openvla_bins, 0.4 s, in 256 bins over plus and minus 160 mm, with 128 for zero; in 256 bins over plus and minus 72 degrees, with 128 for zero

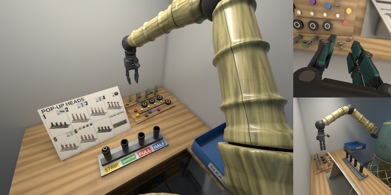R -94 -120 860, 0 79 62, -94 21 -26, 36. Base. Camera 712, 0 -78 -63

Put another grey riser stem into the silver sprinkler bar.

139 153 206 128 132 132 82 128 128 128
